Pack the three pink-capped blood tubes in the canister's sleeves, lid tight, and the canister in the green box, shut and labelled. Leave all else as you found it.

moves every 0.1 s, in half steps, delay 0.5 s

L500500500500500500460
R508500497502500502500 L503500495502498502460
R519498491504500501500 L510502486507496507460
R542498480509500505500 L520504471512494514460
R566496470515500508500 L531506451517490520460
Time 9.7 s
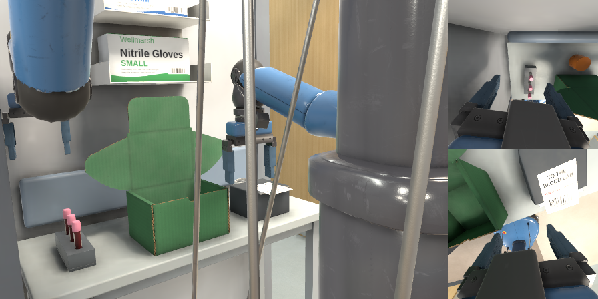C510 R513555455500600500591500541094e557515391 L400535446500600500591500541094e439500380

R579496462519500507500 L541510437517486520500
R583496460519500507500 L545512433514486516500
R568496468515500506500 L545518435512488510500
R544498482509500505500 L548526439507490507500
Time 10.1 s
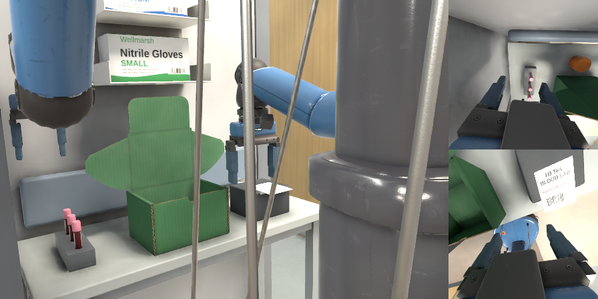C510 R515555455500600501591500541094e558515389 L401536445498600502591501542072e441502378

R519500493504500501500 L552538438502488502500
L559548433500486498500
L564552426499486496500
L565554420499486496500
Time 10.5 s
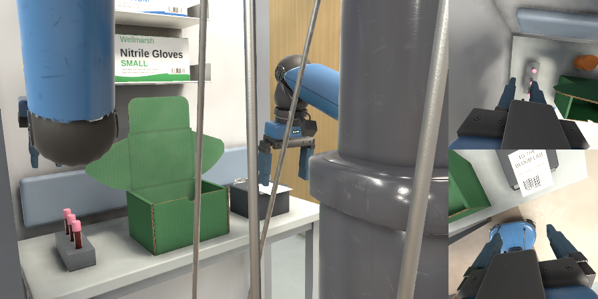C510 R533554446493599516591500541094e569515369 L410538430482597515585508552032e453512360

L565556420499484494500
L565556420499484494500
L563556420499486494500
R500500500 L564558422499486492500
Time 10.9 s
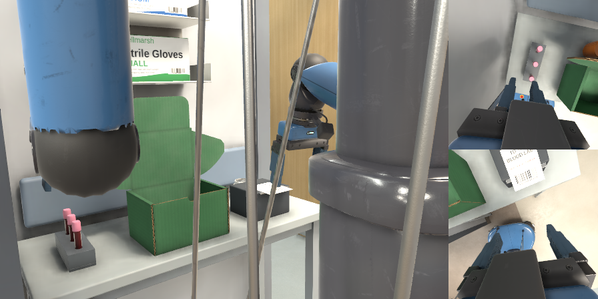C510 R537554445492598519591500541094e572513361 L422547416480597515580508560032e464515340

L558554429499486492500
L551546434499488494500
L539534450499492496500
L526522468500494498500
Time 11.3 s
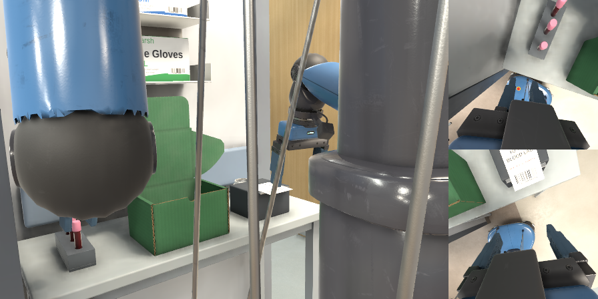C510 R537554444492598519591500541094e572513361 L437559398481597512572505569032e472513318

L514510484
hold
hold
L500500502
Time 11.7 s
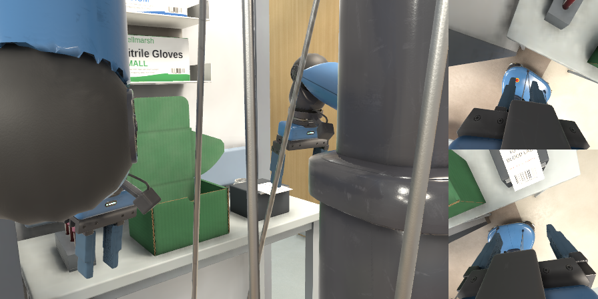C510 R537554444492598519591500541094e572513361 L448570384485598510566503575032e473507300

hold
B501497501
B505488505
B511477510
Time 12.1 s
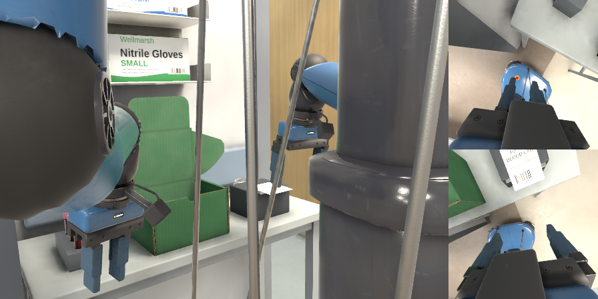C510 R537554444492598519591500541094e572513361 L451573379485598510564502577032e471505295

B517466514
B521457518
B524450521
B526446523
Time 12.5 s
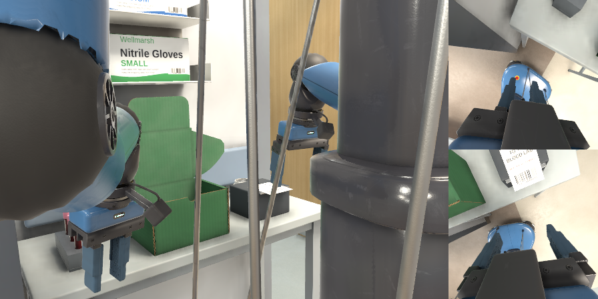C510 R537553445492598519591500541094e572513362 L452573379485598510564502577032e471505295

B527444524
B527445524
B526449522
B523453520
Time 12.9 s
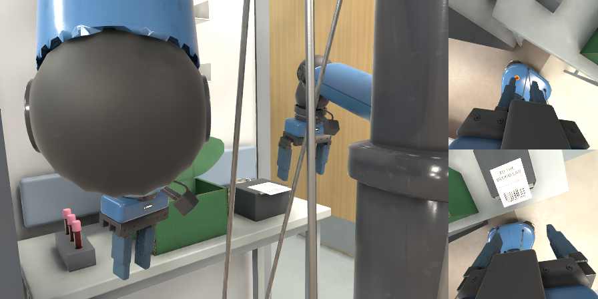C510 R543553459491598518589500545094e581513375 L461573390485598509560502580032e483505305

B519460518
B515469514
B510479509
R497496492502500500500 B505490504
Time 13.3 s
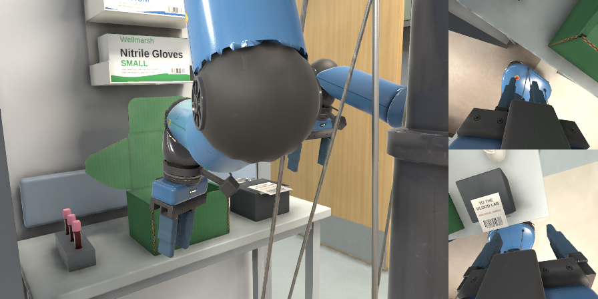C510 R552554479489598518586500551094e596513401 L474573405484598508555502584032e503505323

hold
hold
R497498496
hold
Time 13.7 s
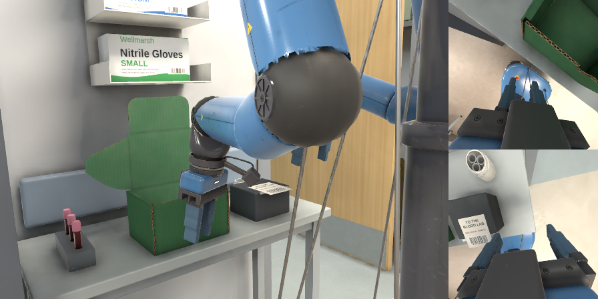C510 R557554498488598516583500556094e605513420 L484573419483598506550503587032e517505338

hold
hold
hold
hold
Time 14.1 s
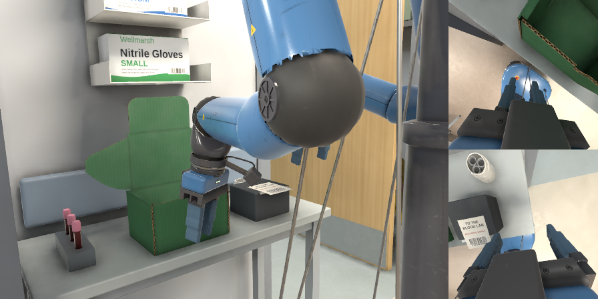C510 R557554498488598517583500556094e606513423 L484573419484598507549502587032e519505340

hold
L489494495500498500500
L477488491500496502500
L456476486498494502500
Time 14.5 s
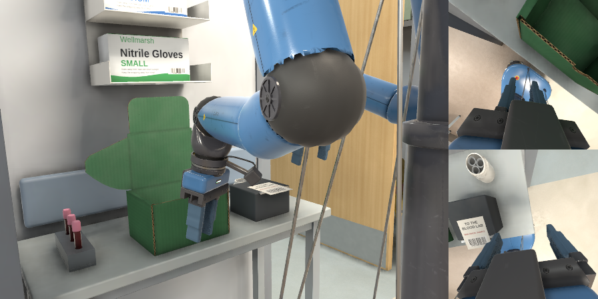C510 R558554499488598517583500556094e606513423 L485573420484598507549502587032e519505340

L434466479498490502500
L416460478499486504500
L404458479499486506500
L398458491501486506500
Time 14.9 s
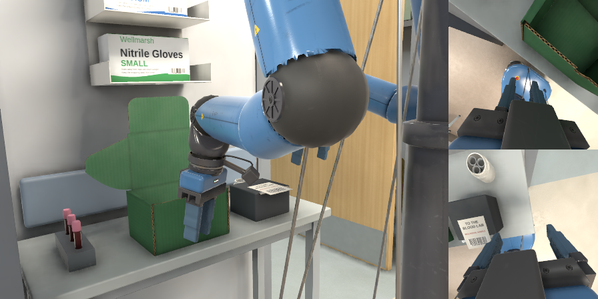C510 R557554498488598517583500556094e607513423 L483572419483598507548502587032e520505340

L395462503503486504500
L393468515503488504500
L392476522505490505500
L404490522505492505500
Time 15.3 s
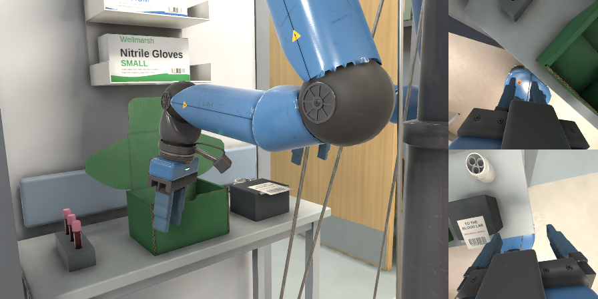C510 R557554499488598517583500556094e607513423 L467564415481598505541504591032e530507349

L422500519505492503500
L447508514
L471510506502498502500
L488506504
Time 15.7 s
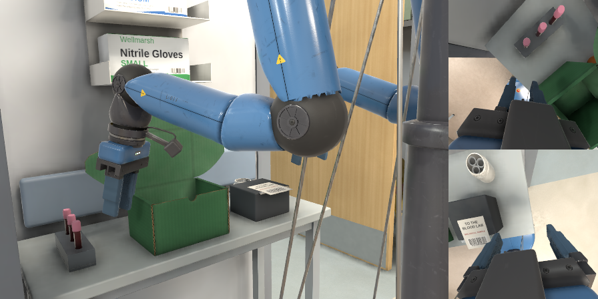C510 R557554499488598517583500556094e607513423 L447557416478597505533503594032e524513367

hold
hold
hold
L498510500500500500496
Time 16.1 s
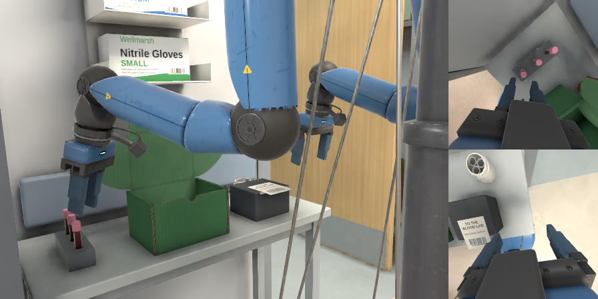C510 R557554499488598517583500556094e607513423 L429557420476597507528500596032e512515377

L496520501
L492532501
L490540501
L492534501
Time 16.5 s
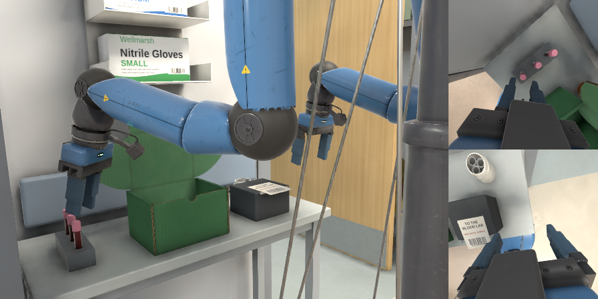C510 R557554499488598517583500556094e607513423 L428558420475597507527500596032e511515377

L494522501500500500472
L496510501
L500504500
hold
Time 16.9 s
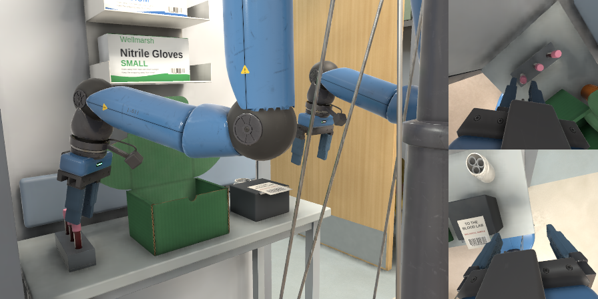C510 R557554499488598517583500556094e607513423 L427563421475597507527500596028e511515378

hold
L502496500
L502484500
L500466500
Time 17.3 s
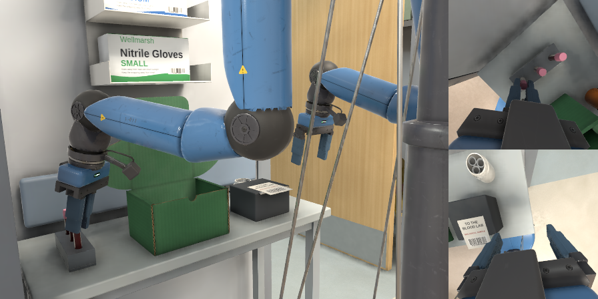C510 R557554499488598517583500556094e606513423 L426567421475597507527500596015e510515378

L502452502
L511450506500502502500
L520452515500504502500
L535446529500506502500
L551438543503508504500
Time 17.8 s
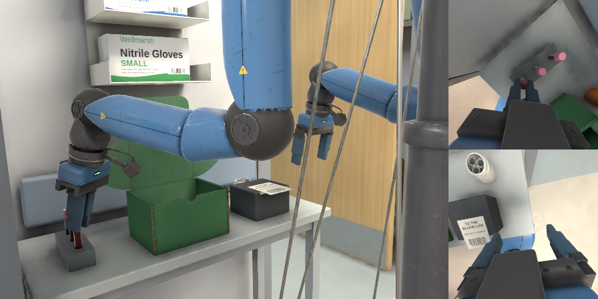C510 R557554499488598517583500556094e607513423 L426566421475597507527500596015e510515378

L565438555503512504500
L574440562505514503500
L580450563507514503500
L582464565506514501500
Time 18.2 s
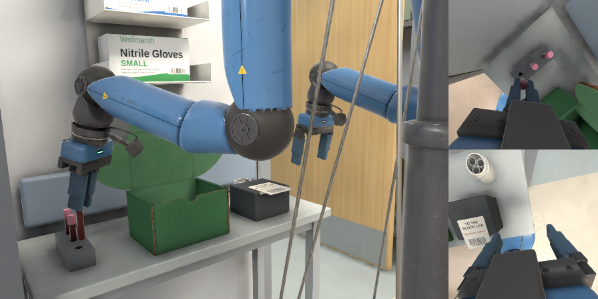C510 R557554499488598517583500556094e607513423 L428555423474596508529500596015e510515378

L587478570506516499500
L589488574506516499500
L594496575506516497500
L596500577506516497500
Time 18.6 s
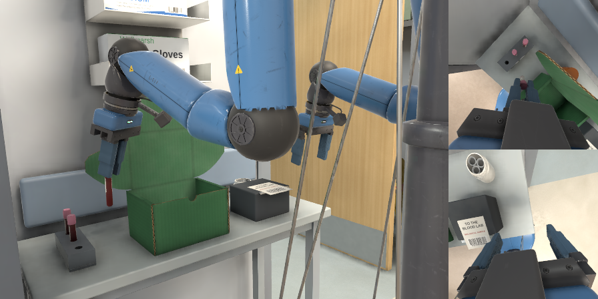C510 R557554499488598517583500556094e607513423 L442542434472595512537499593015e511515375

L596504577504516497500
L594506575503514495500
L594508575501514496500
L592512578499516496500
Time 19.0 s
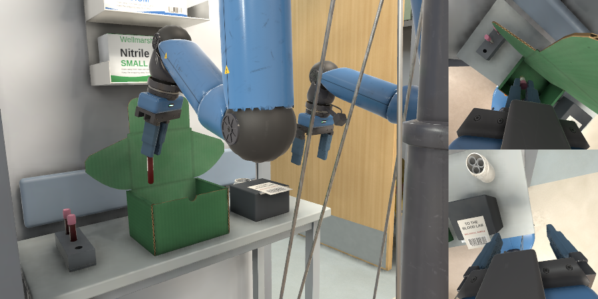C510 R557554499488598517583500556094e607513423 L461536449472594519547496588015e509515373

L588514580497516494500
L585516583495514495500
L573516586495514497500
L560516590496514499500
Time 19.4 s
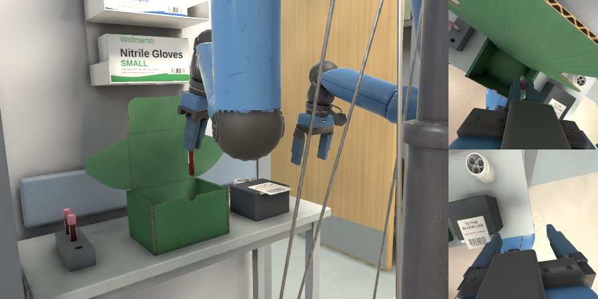C510 R557554499488598517583500556094e607513423 L479536463475594523555494583015e506516379

L543518601494512499500
L530520609494512501500
L522522610496512503500
L515526607498512502500
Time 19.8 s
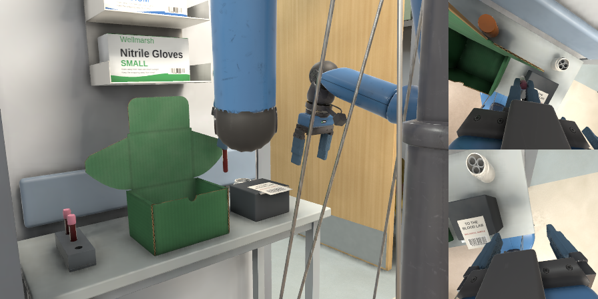C510 R557554499488598517583500556094e607513423 L502539482481595524565494576015e507514394

L511530587498510500500
L505530564498508500500
L501526538
L501520522500504500500
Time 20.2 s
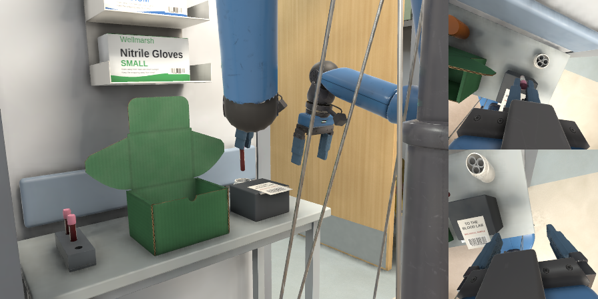C510 R557554499488598517583500556094e607513423 L512543503483596521572498570015e511509415

L499510510
hold
hold
hold
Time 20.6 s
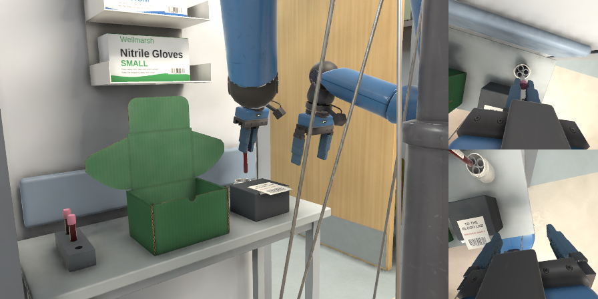C510 R557554499488598517583500556094e607513423 L515550522483597519577500564015e513499432

L498510500
L496520501
L498528500
L500534500
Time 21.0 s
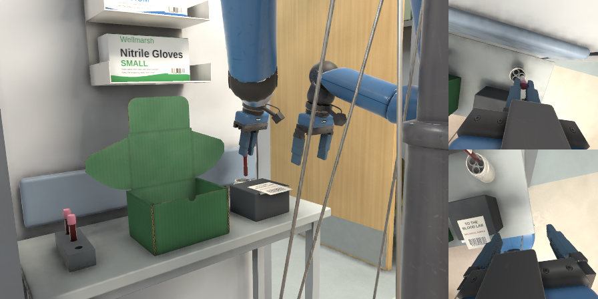C510 R557554499488598517583500556094e607513423 L515552525484597520578500563015e513497434

L500544500
L500550500
L500540500
L500526500502500500510
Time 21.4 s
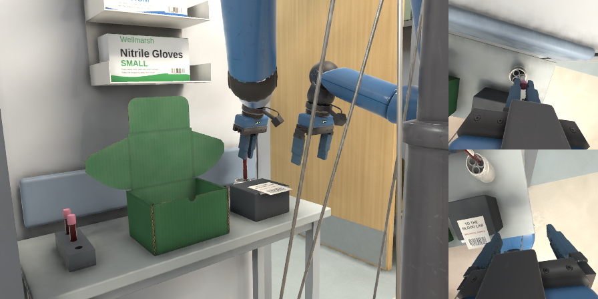C510 R557554499488598517583500556094e607513423 L515555525484597520578501563015e513497435

L500512500502500500508
L500504498
hold
hold
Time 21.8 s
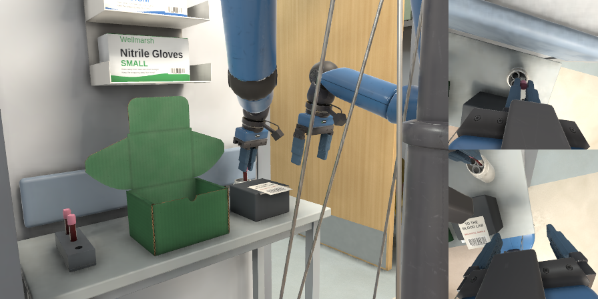C510 R557554499488598517583500556094e607513423 L515564525484597519578501563015e513497435

L500500502
hold
hold
hold
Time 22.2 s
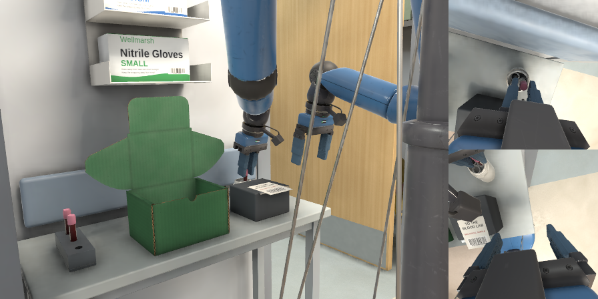C510 R557554499488598517583500556094e607513423 L515568525484597520578500563025e513497436

L500490498
L500480498498500500500
L500468498
L500460498
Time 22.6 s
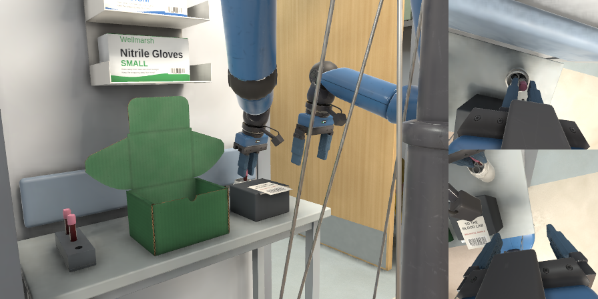C510 R557554499488598517583500556094e607513423 L515568525484597520578500563023e513496436

L498462488500498498500
L496468474499494496500
L493468451497488492500
L492466428496482488500
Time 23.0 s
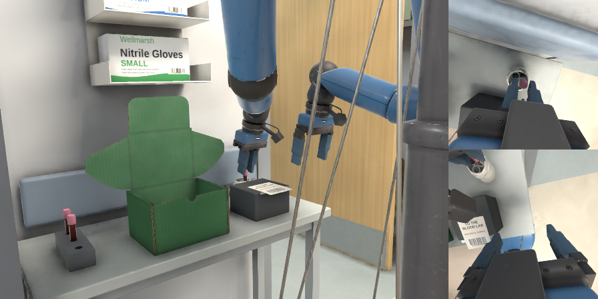C510 R557554499488598517583500556094e607513423 L515565525484597520578501563023e513497435

L491472408498478488500
L489478395499474490500
L481486394499472492500
L471494397499470494500
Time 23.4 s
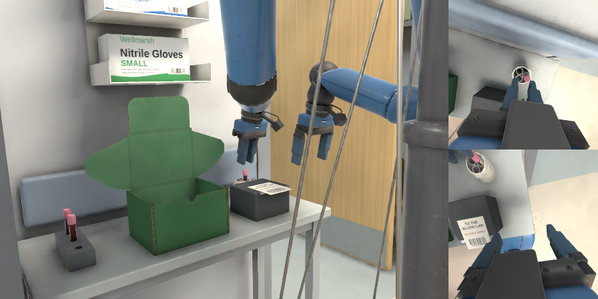C510 R557554499488598517583500556094e606513423 L514557521485597519576499565023e513499432

L455498401499470496500
L442498405501470496500
L428498409502470498500
L419498415502470498509
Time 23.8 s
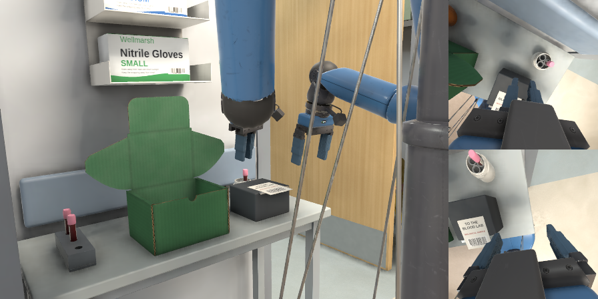C510 R557554499488598517583500556094e606513423 L512551500490598516563494577023e510508416

L414498421502470498500
L412500424502470500500
L411500426502468500500
L407500429502468498500
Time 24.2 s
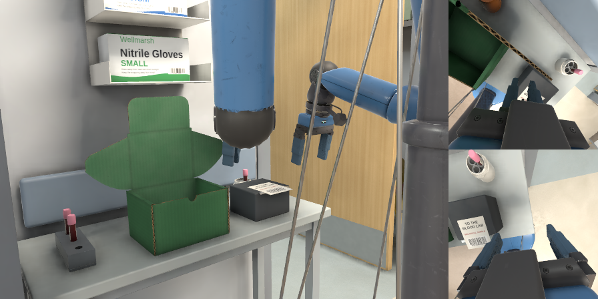C510 R557554499488598517583500556094e606513423 L501550479491598515544491589023e506514396

L405500431500468498500
L405500431500468498500
L403500431500470498500
L403502433500470498500
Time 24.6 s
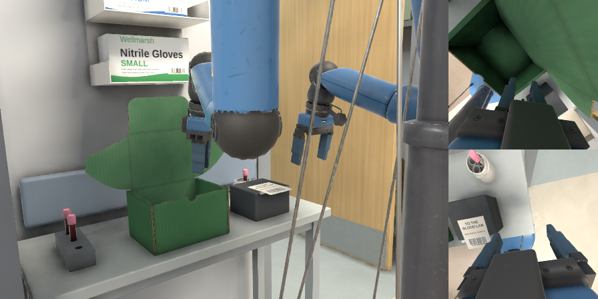C510 R557554499488598517583500556094e606513423 L482550462489598514522488597032e506516381

L400502436500468498500
L398502440500468498500
L400504450499468496500
L403504459497470494500
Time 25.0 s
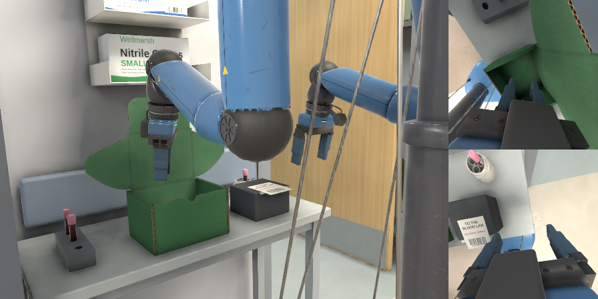C510 R557554499488598517583500556094e607513423 L464549448489599513501487599032e509515375

L416506476497474496500
L426506494497476496500
L438508517495478493500
L447512536493480491500
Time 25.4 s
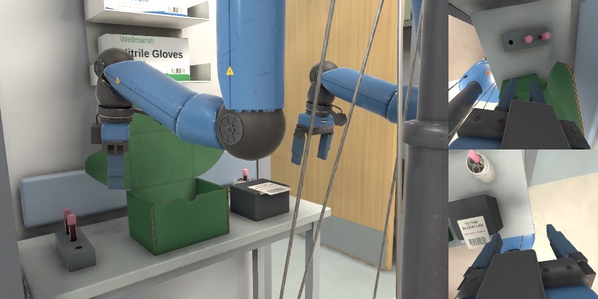C510 R557554499488598517583500556094e607513423 L439550433489599511474487596032e507516379

L460518544493484491500
L472522544493488491500
L484520533493492493500
L493516519495496497500
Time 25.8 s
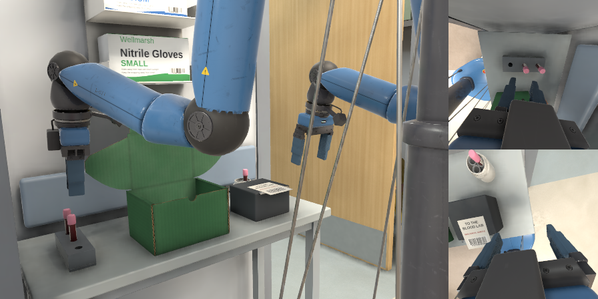C510 R557554499488598517583500556094e607513423 L422551429492599507455490589032e495515386

L497510507
hold
hold
hold
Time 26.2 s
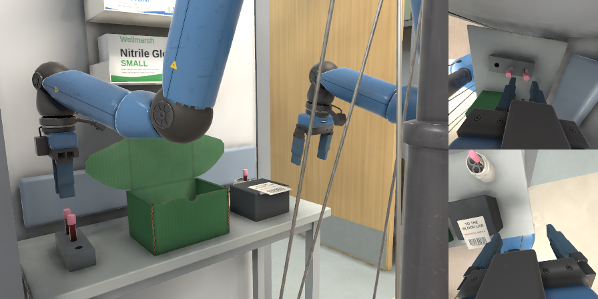C510 R557554499488598517583500556094e607513423 L414555439499600501445499584032e482511395

L500508500500500500496
L500520500
L500534498
L499544496502498500500
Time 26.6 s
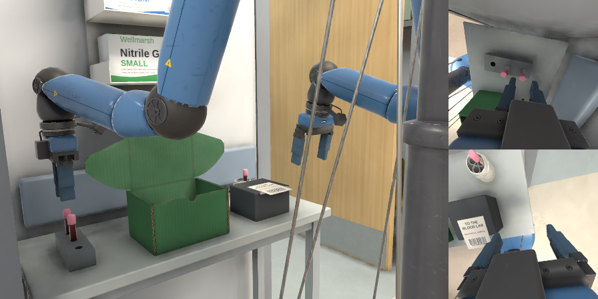C510 R557554499488598517583500556094e607513423 L413557440500600499444501583032e479510398

L498536498
L498522498500500502472
L500510500
L502506500
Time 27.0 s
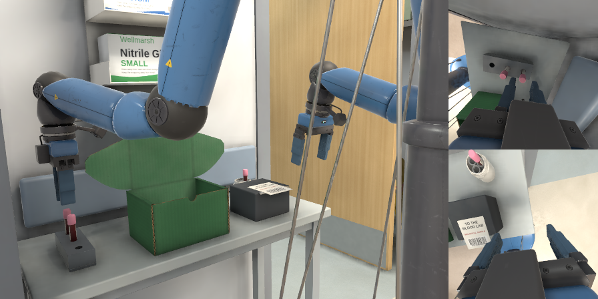C510 R557554499488598517583500556094e607513423 L413560440500600499444501583029e480510397

hold
hold
L500496500
L500484500
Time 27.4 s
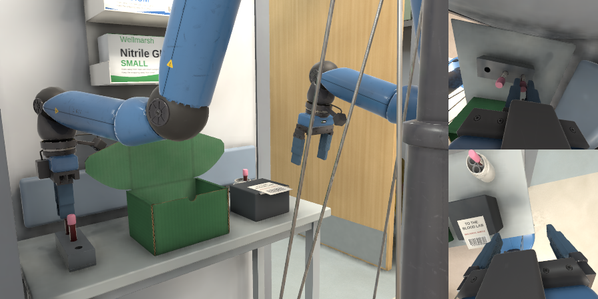C510 R557554499488598517583500556094e607513423 L413567440500600500444500583015e480510397

L500464500
L502448500502500500500
L505442495508502503500
L510444488517502506500
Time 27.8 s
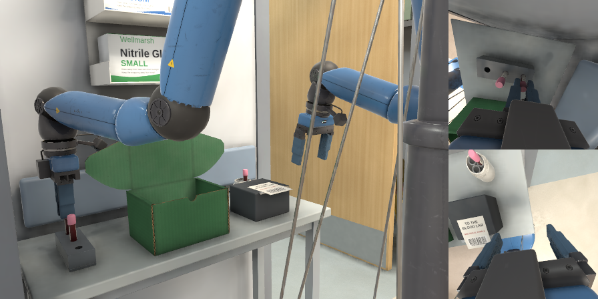C510 R557554499488598517583500556094e607513423 L413567440499600500444500583015e480510397

L523444480525502506500
L537444476529504508500
L549454477523506509500
L560464483517506508500
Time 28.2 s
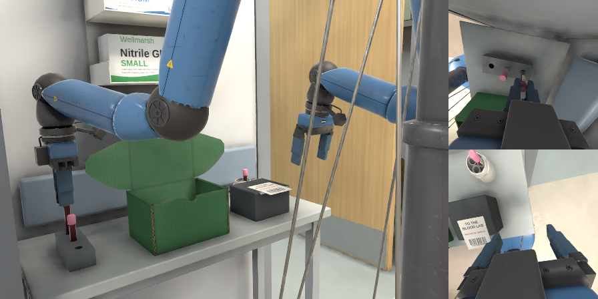C510 R557554499488598517583500556094e606513423 L413558440499600501444498583015e480510397

L572472498513506504500
L582474510510508503500
L591476527508508501500
L599476542506508499500
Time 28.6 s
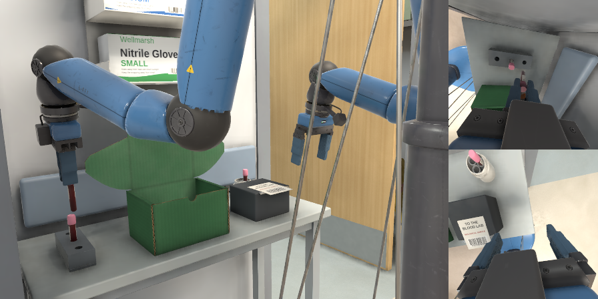C510 R557554499488598517583500556094e607513423 L418548436495598518446482582015e488513390

L603480554502510500500
L600488560502510500500
L598494565500510498500
L598496565499510496500
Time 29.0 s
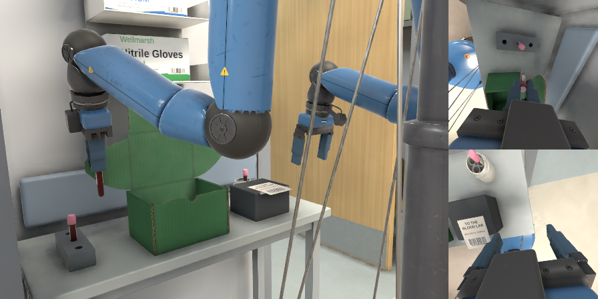C510 R557554499488598517583500556094e607513423 L436540435491595530452470582015e503515382

L599500567499510496500
L597502569498510498500
L597504571498510498500
L595506573497510496500
